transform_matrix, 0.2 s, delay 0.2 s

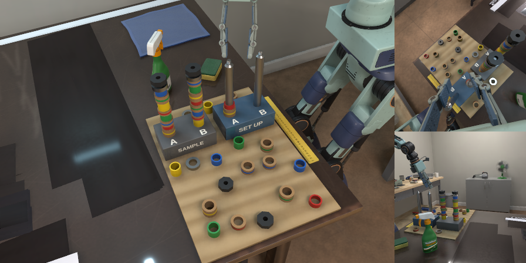R 508 130 312, 18 38 -91, 91 -42 0, 52. Camera 767 851 834, -12 -67 -74, -96 26 -8
matrix: 0.378 0.909 0.177 0.508 0.827 -0.417 0.376 0.130 0.415 0.004 -0.910 0.312; gripper: 0.052

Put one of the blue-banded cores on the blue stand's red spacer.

matrix: 0.384 0.909 0.161 0.522 0.835 -0.416 0.360 0.219 0.395 -0.003 -0.919 0.268
